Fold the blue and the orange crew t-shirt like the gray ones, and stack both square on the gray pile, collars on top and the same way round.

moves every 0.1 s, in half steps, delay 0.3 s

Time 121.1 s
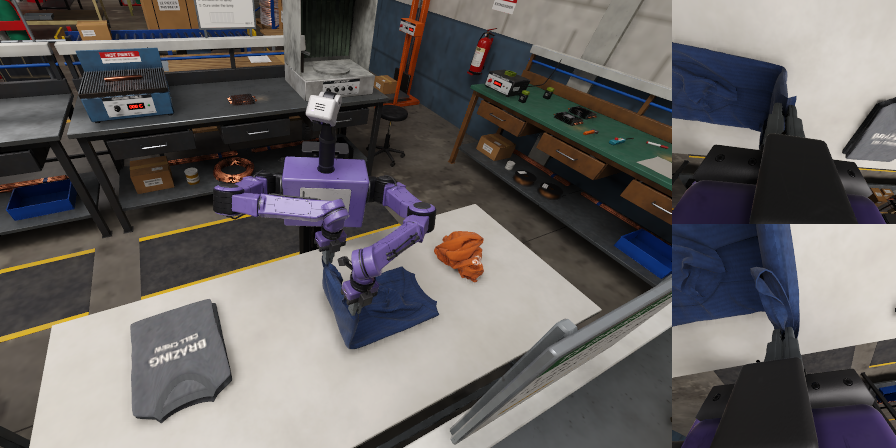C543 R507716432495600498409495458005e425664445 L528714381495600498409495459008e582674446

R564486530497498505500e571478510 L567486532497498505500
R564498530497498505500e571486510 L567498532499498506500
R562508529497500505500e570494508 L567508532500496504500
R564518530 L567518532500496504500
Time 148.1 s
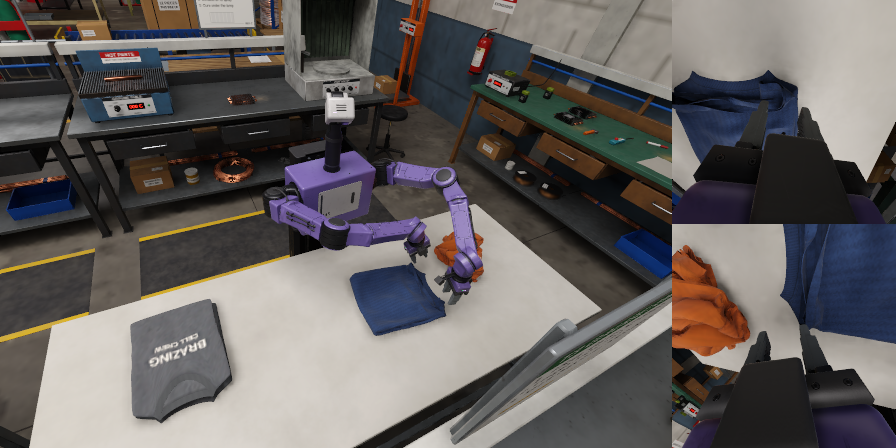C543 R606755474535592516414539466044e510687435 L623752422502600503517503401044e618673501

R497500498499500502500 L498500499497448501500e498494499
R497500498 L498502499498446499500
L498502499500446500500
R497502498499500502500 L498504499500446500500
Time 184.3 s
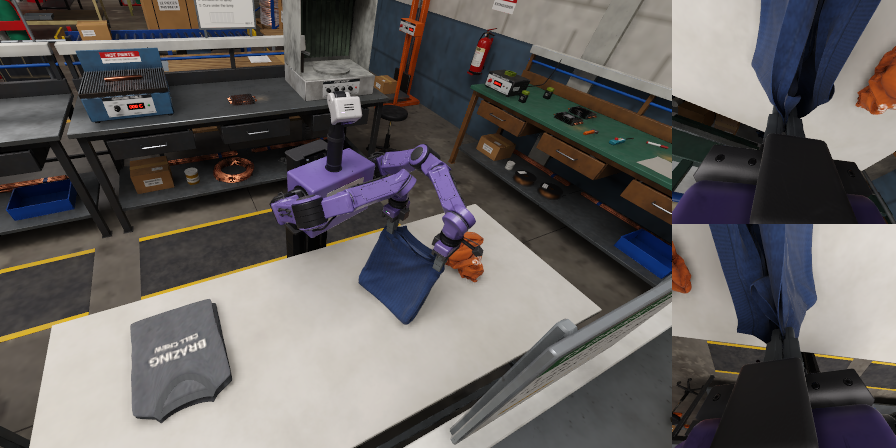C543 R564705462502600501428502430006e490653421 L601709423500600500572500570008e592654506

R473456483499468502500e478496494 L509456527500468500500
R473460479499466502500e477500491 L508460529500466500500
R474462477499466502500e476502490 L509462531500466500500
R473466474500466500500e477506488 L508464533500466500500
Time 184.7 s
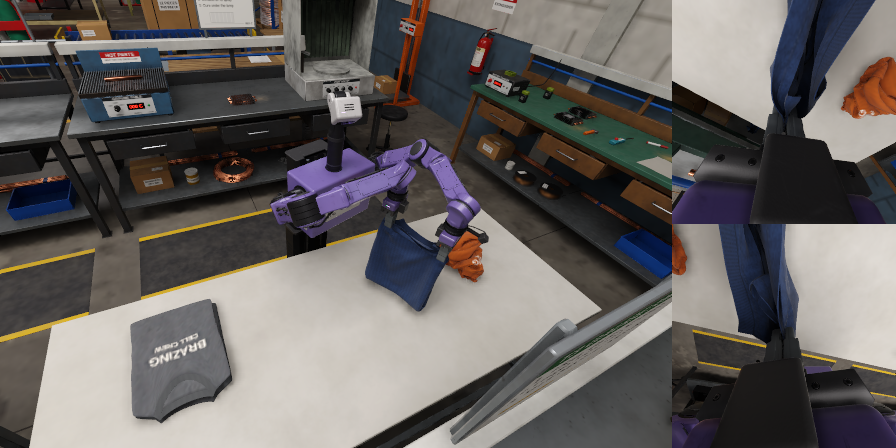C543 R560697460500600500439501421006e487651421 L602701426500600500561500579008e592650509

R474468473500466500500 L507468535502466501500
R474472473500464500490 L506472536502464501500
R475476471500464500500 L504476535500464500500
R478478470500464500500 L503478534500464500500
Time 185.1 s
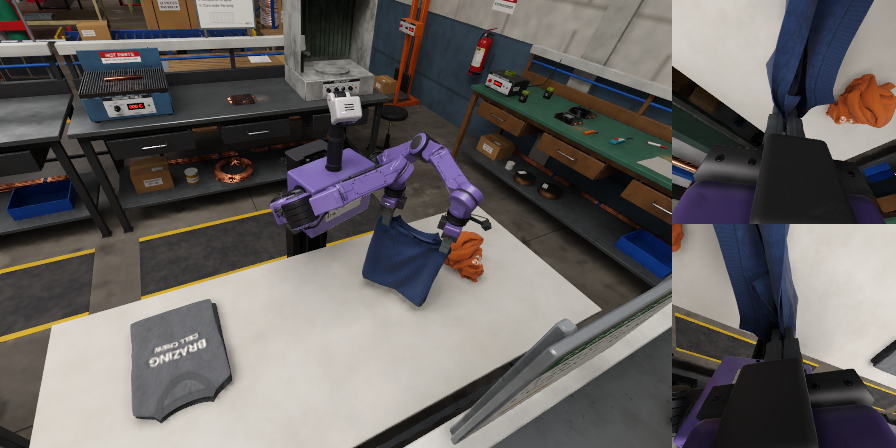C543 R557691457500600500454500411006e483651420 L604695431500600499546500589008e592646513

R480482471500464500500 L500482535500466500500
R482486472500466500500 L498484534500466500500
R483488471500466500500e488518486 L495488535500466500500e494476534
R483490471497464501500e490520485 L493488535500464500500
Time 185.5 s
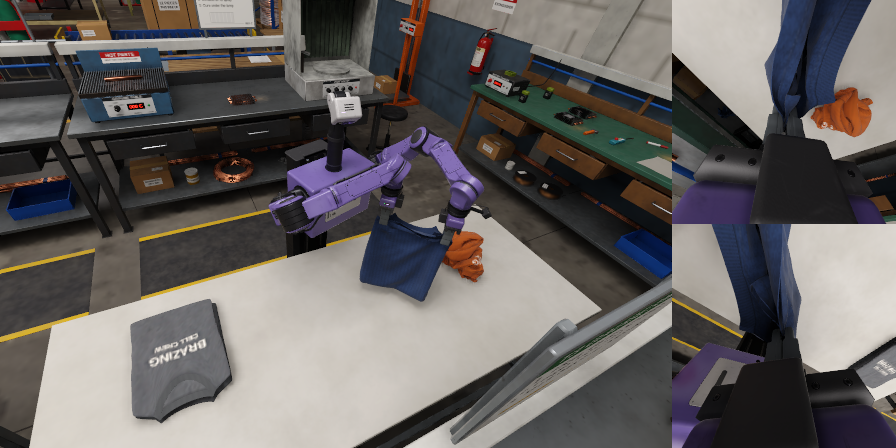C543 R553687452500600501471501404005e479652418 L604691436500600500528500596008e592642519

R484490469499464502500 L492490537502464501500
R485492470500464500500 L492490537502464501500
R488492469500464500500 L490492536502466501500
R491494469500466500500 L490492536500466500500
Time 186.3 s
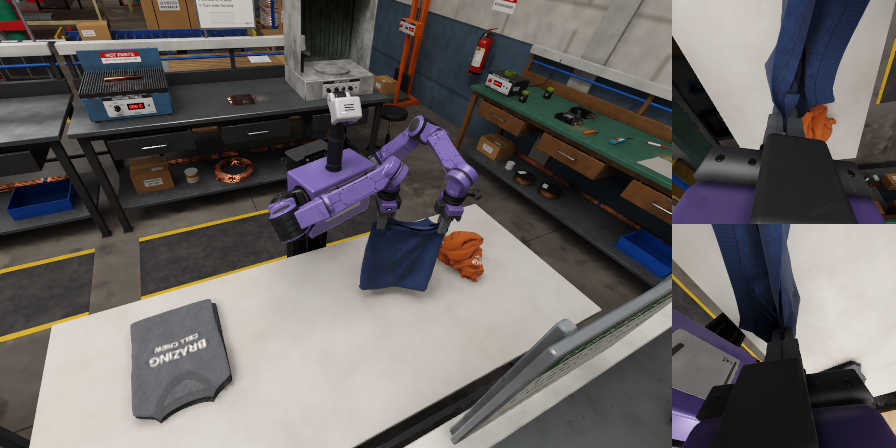C543 R548684442500600500510500401005e475658413 L602688447500600500490500599008e591635531

R505496473498466499500 L485496533500464500500
R505498473500464500500 L483496532500466500500
R505498473500464500500 L480498532502466501500
R505498473500464500500e500500500 L480496532502466501500e497490531
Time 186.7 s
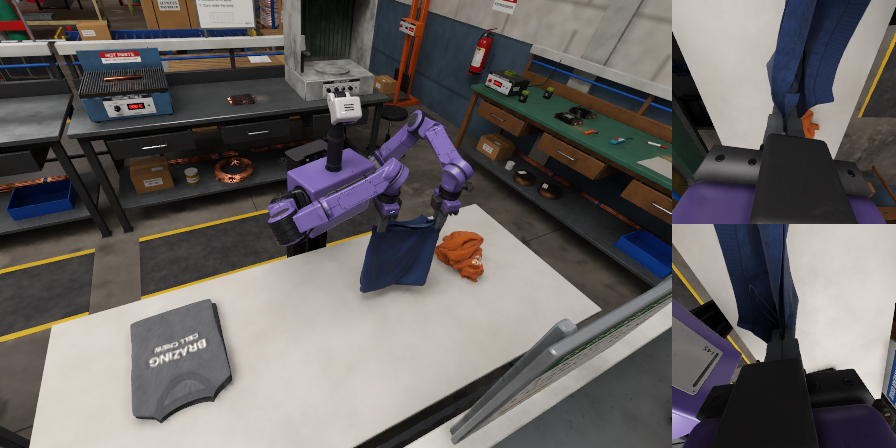C543 R548683438500600500527500404005e475660412 L600687452500600500473500596008e590633535

R507496474500466500500e498494503 L480498532502464501500e508496533
R509496473498466499500e497490505 L479498531500464500500e517502534
R509498473498466499500e500492504 L479498531500464500500e522506532
R511498474498466499500 L477498530500466500500e523508531
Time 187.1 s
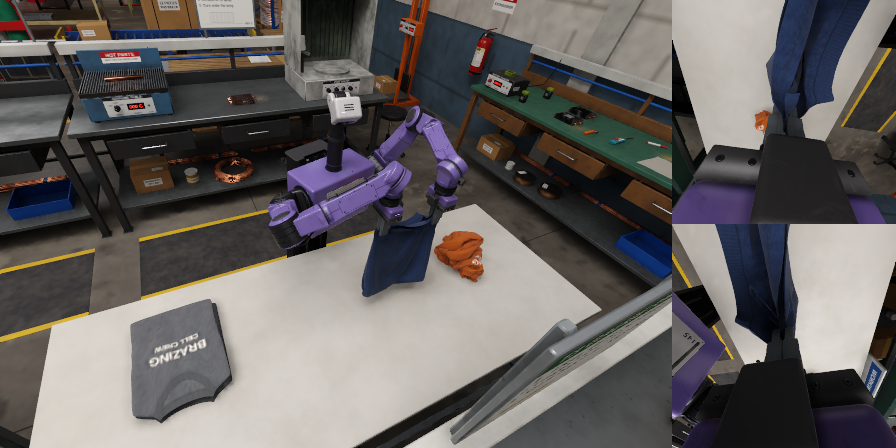C543 R549683434500600501544501410005e475662411 L597687457500600500456500590008e589631540

R509500477500470500500 L479498527500470500500e521508527
R507498481500474500500e504500500 L482498522500476500500e518506520
hold
hold
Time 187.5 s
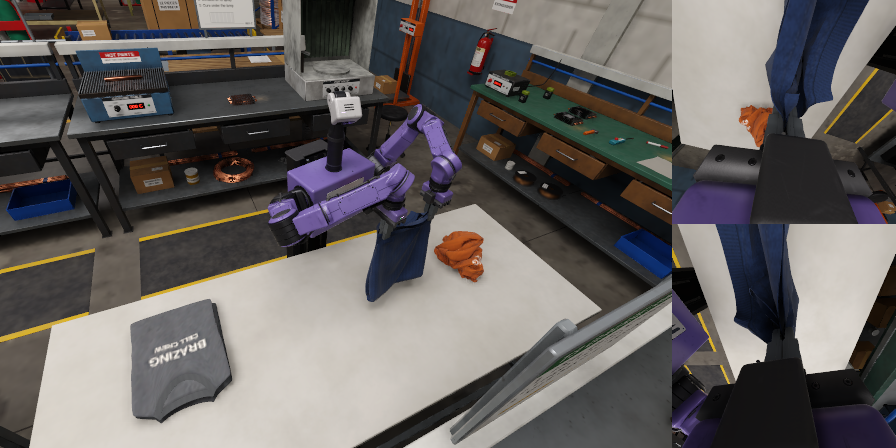C543 R551683430500600500559500420005e475660412 L594687462500600500440500580008e592632545

hold
L497500501
hold
R500500500
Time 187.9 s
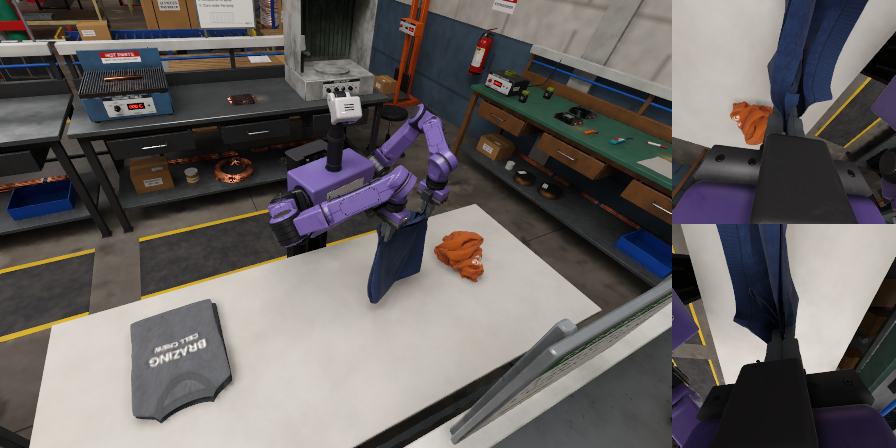C543 R551683428500600500566500425005e476660412 L592687464500600500434500575008e594632548

R500500500
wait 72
R499500502 L499498502
R492498509 L492498509
R484496518 L484498518e511504516
R471492532 L471500532e520510529
R461490544 L461498544e529514537
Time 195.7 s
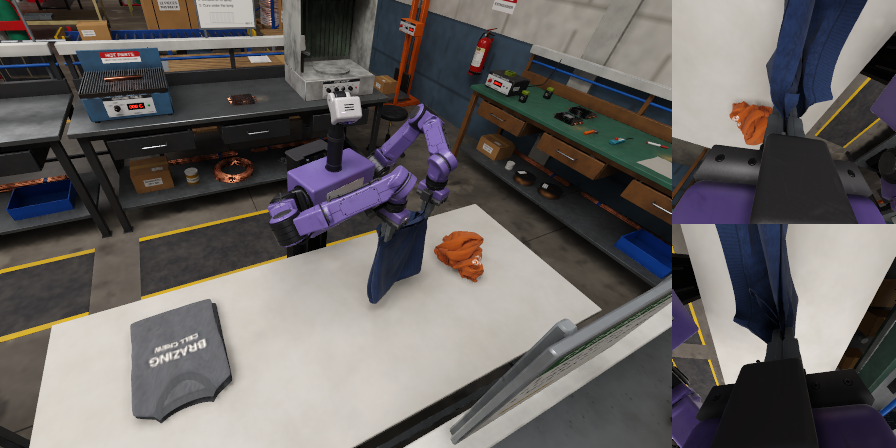C543 R551683428500600500566500425005e476660412 L592687464500600500434500575008e594632548

R453488554 L456498553e532518540
R451486557 L452498555e532520540
R450486559 L451498557e531522538
R451486557 L450498556502498501500e530524535
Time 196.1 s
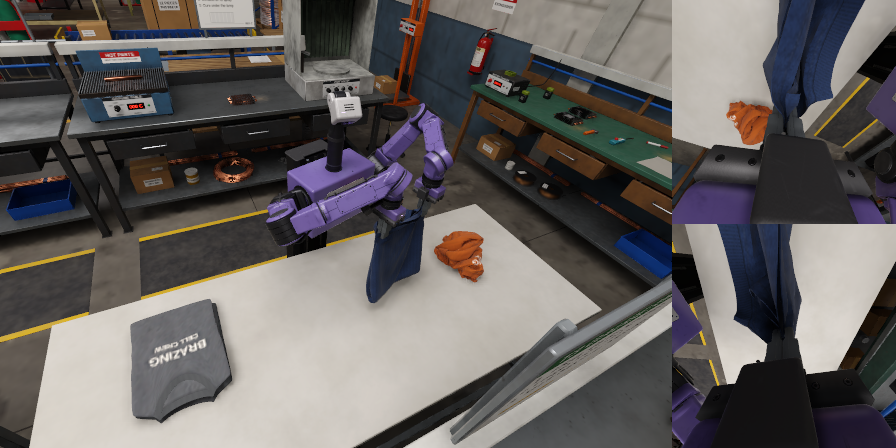C543 R548682432500600500566500425005e473659412 L589687467500600500434500575008e596633551

R450488556 L450498556e531524530
R451488554 L452498555e530524528
R456488548 L459500548e526522523
R466492540501498503500 L467500539e520518517
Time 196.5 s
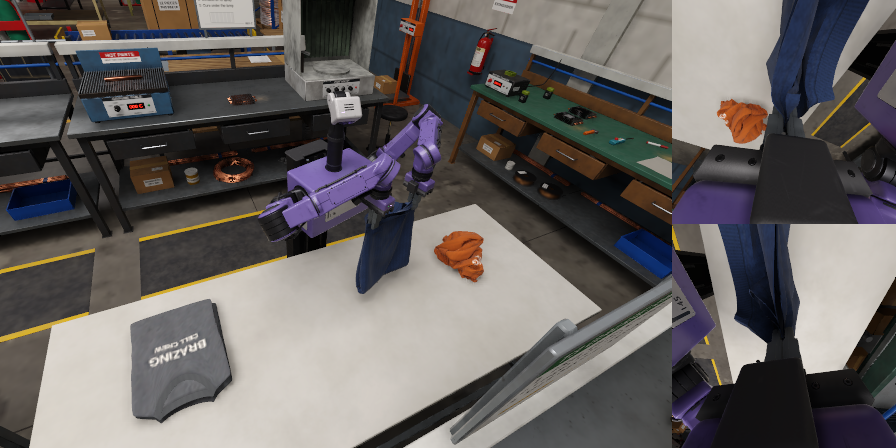C543 R541680440501600500566500425005e467657413 L581687476500600500434500575008e601636557

R478494524 L478500524e513512510
R490498513
hold
R499500502500500500500
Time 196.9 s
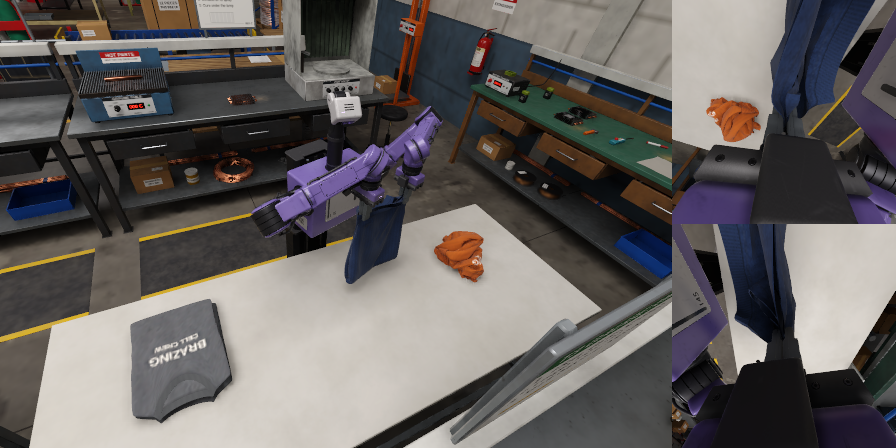C543 R534679448500600500566500425005e463654415 L575686483500600500433500574008e605640561

hold
hold
hold
hold
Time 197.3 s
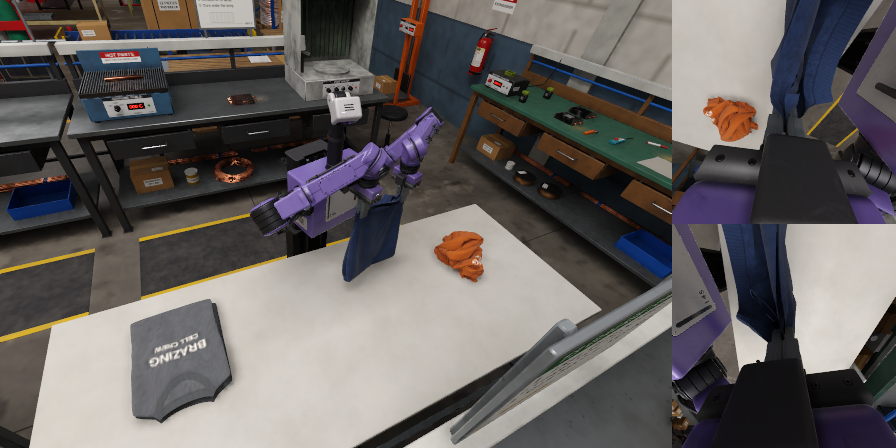C543 R532678450499600500567501426005e462654415 L573686485500600500433500574008e606641562

hold
hold
hold
hold
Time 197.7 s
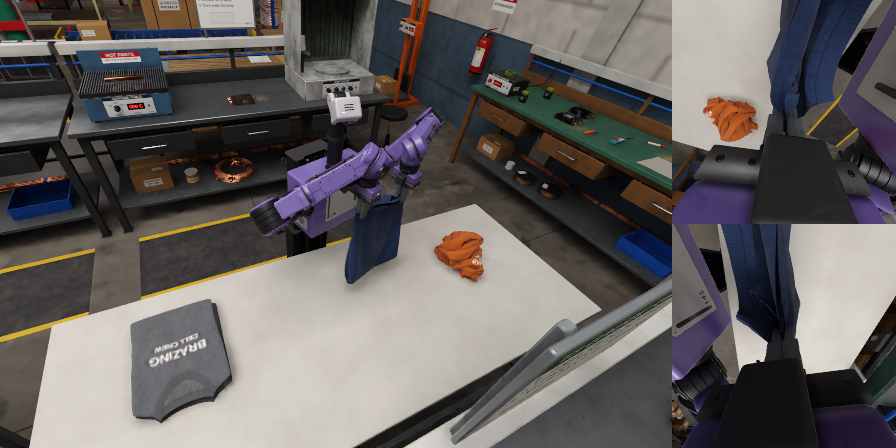C543 R532678450500600500567500425005e462654415 L573686485500600500433500574008e606641561

B498500495
B493500485
L499498502 B487500472
R495498501 B481501460
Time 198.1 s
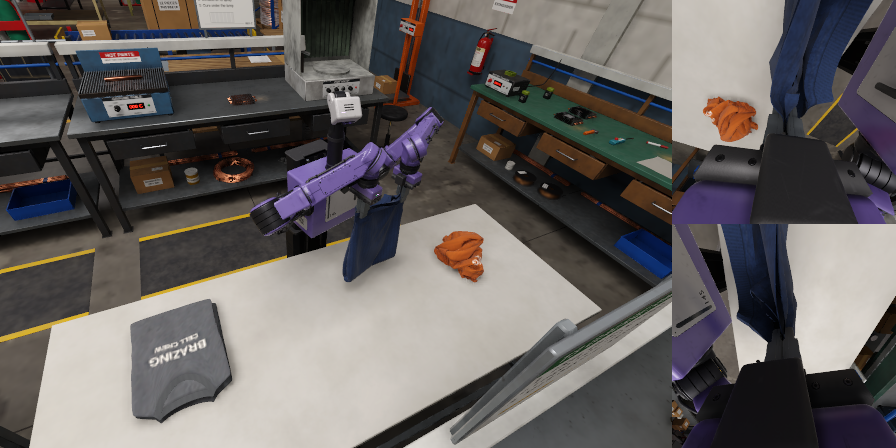C543 R532678450500600500567500425005e462654415 L573686485500600500433500574008e606641561

R492498502 L493496503 B476501448
L495498501 B472502439
B469502432
R499498502 B466502426
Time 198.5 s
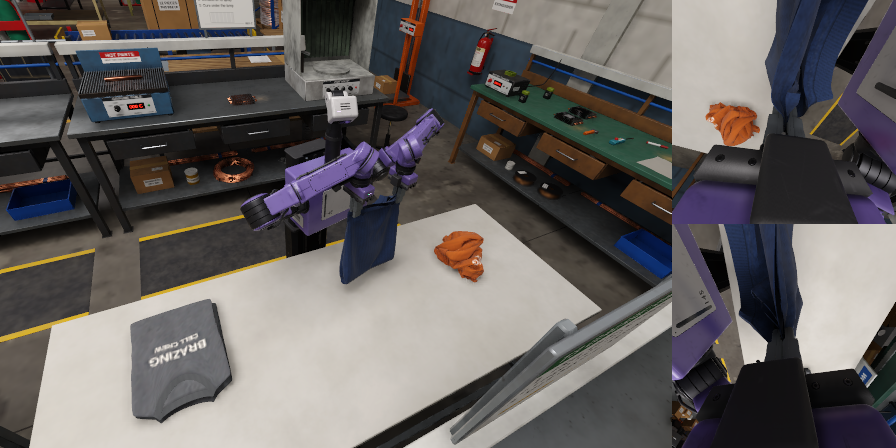C543 R525678451499600500561501421005e452654422 L568687483500600501438499579008e605641558

R499498502 B464503423
L498498503499502502500 B463503419
R498498503 L498498503 B463503421
B464503425
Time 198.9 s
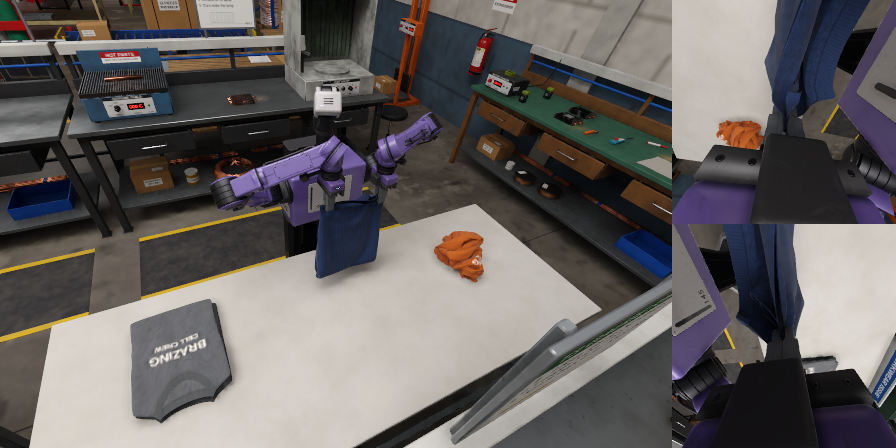C543 R501679458500600500545500411005e425654443 L550686482500600501455499589008e601641547

B467502429
L504500500500500500500 B470502436
B474502444
B478501453
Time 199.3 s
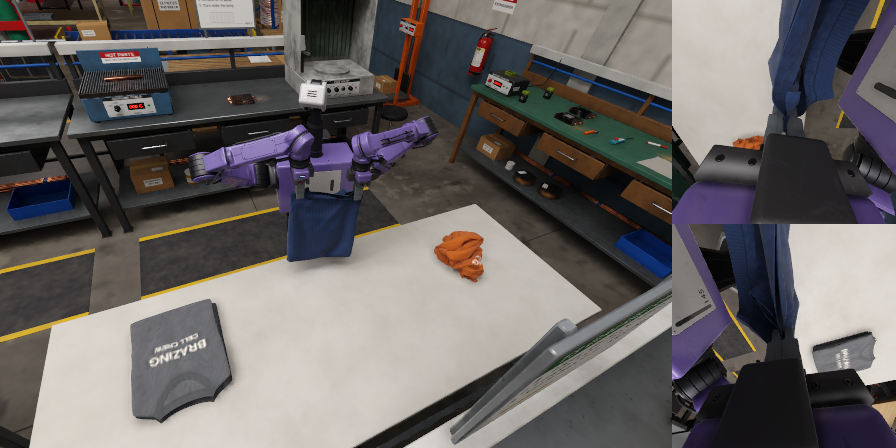C543 R476678473500600500524500403005e398654476 L529686485500600500477500597008e595641536

B484501466
R504500498 B489501478
B495501489
L505502496 B499501493
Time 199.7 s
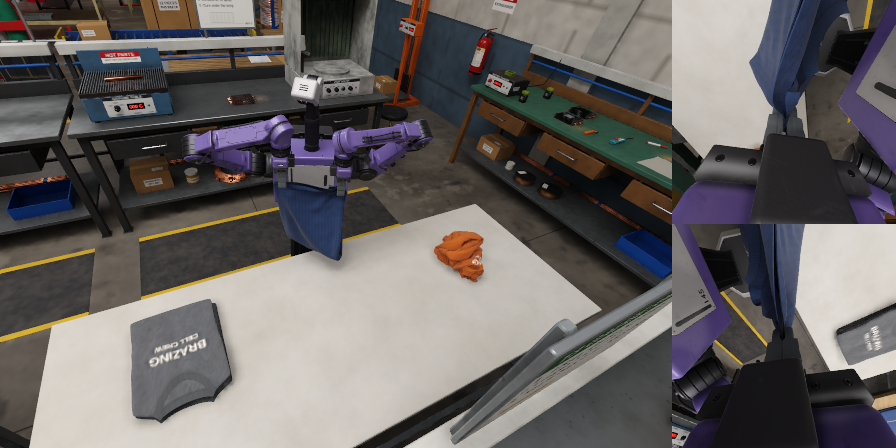C543 R460678487500600500507500400005e384654503 L515686490500600500494500600008e588641529

B501501488
B501501478
L497498501 B500501468
B500501460
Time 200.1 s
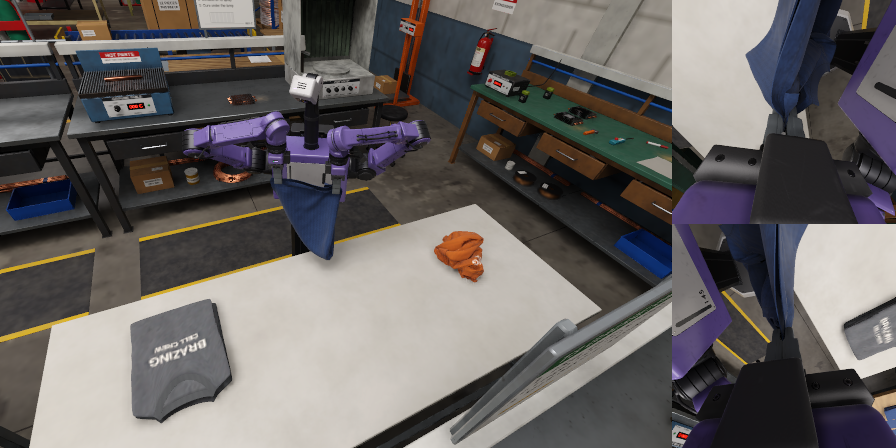C543 R458678491500600500503500400005e382654510 L511686492500600500498500600008e586641528

L496498502 B500501452
B500501446
B500501438
R497500501 B500501433
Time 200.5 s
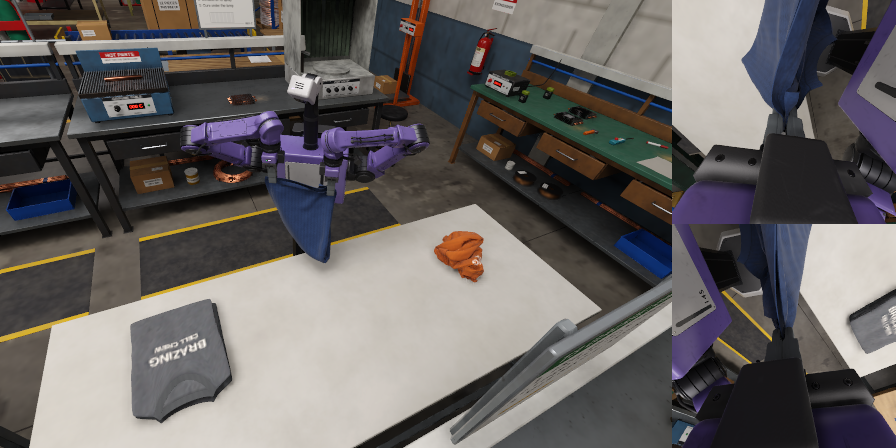C543 R451678493500600500494500400005e377654519 L505686489500600501506500600008e583641520

B500501427
B500501423
B501501419
L499500502 B501501416
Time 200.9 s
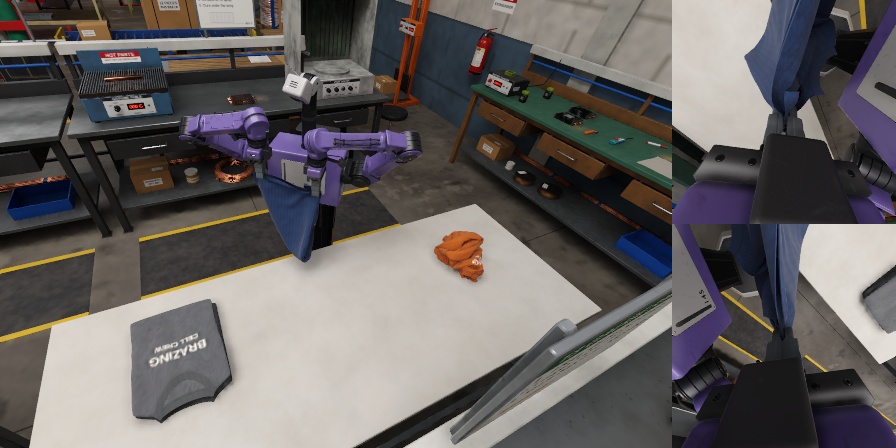C543 R438678500500600500477500403005e370654538 L491686487500600501523499597008e572641504

B501501414
B500501414
B501501415
B501501417
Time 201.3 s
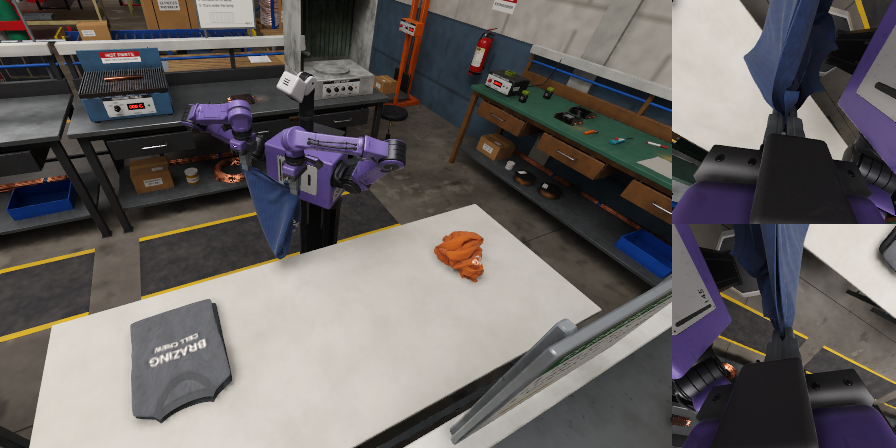C543 R423678513500600500455500410005e365654566 L471686488500600501545500589008e554641485

B501501419
B500501422
B501501427
B501501433
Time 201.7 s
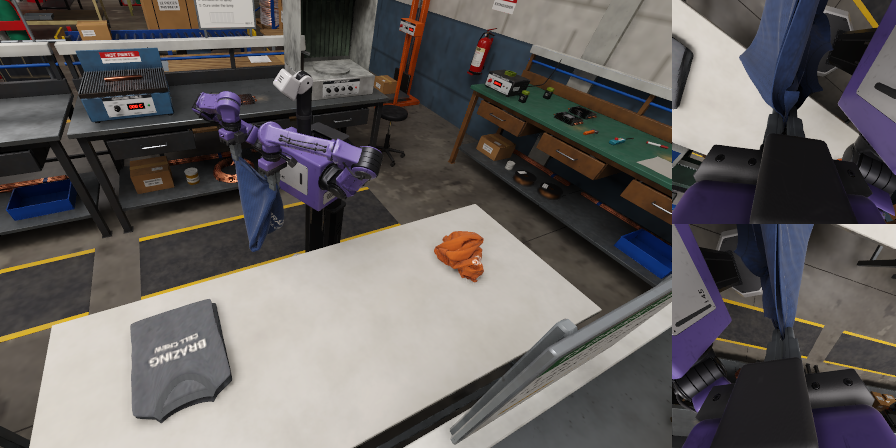C543 R410678530500600500435500424005e367654595 L451686494500600501566500576008e531641471

B501501439
B501501445
B501501453
B501501461
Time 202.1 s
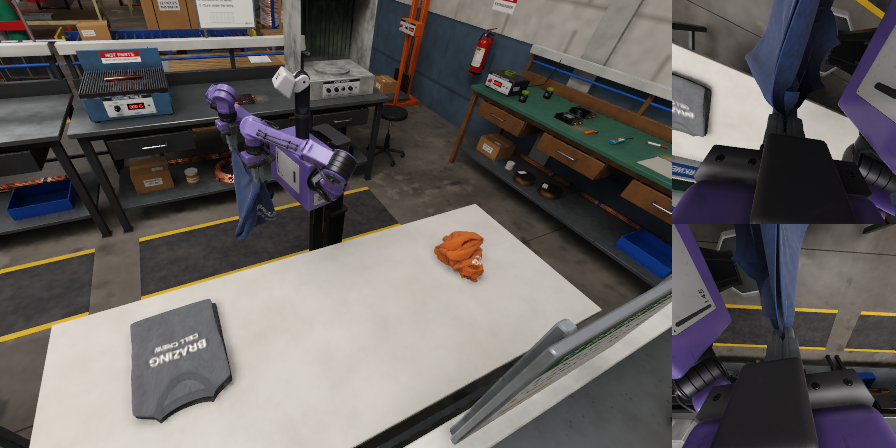C543 R403678547500600500420500440005e375654620 L435686503500600500580500560008e508641463

R501500498 L501498498 B501501470
B501501479
B501501488
R502498497 L502500497 B502501496
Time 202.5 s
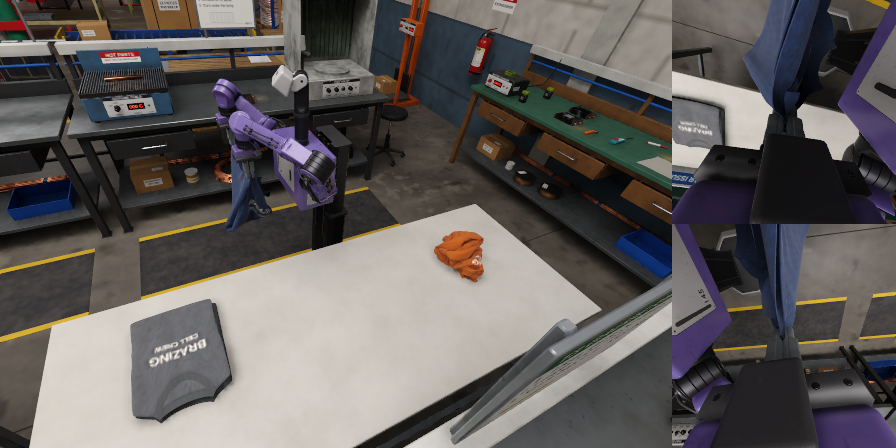C543 R401678559500600500412500452005e383654635 L426686511500600500588499548008e493641461

B506501500
B513501500
B521501498
B529501494
